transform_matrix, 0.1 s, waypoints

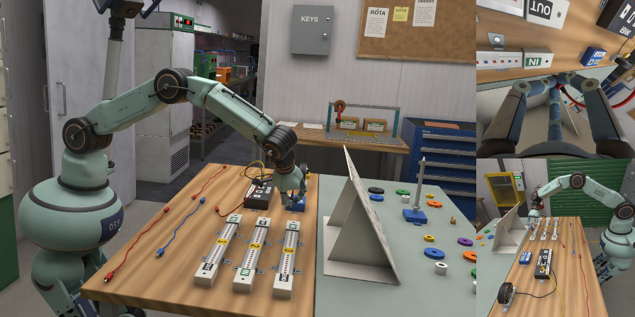R 651 28 114, 13 55 -82, 19 80 57, 5, tips 0 -7 145, 12 3 146, -11 4 145. Base. Camera 754 -1245 561, -21 95 -25, 97 23 5
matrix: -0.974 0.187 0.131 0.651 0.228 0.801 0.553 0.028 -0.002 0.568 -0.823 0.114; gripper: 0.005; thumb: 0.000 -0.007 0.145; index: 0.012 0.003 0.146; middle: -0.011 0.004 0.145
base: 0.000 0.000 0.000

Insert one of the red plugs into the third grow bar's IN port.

matrix: -0.973 0.190 0.134 0.662 0.232 0.791 0.566 0.046 0.001 0.582 -0.813 0.089; gripper: 0.000; thumb: 0.000 -0.001 0.141; index: -0.009 -0.003 0.133; middle: 0.010 -0.003 0.133
